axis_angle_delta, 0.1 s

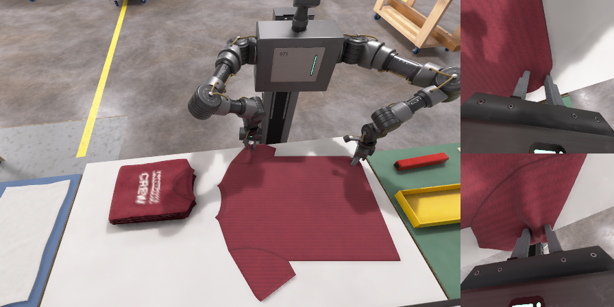R 321 -198 14, 0 0 -100, -9 -100 0, 31. L 406 310 14, 0 0 -100, -87 49 0, 31. Base. Camera 1098 -256 956, -61 -4 -79, -2 100 -3

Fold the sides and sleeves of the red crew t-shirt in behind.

right position: 0.1 0.3 -0.2; rotation: -0.81 0.58 -0.01 0.5; gripper: 2.7
left position: 0.4 -0.2 -0.3; rotation: -0.18 0.98 0.12 0.1; gripper: 2.6
base: 0.0 0.0 0.0
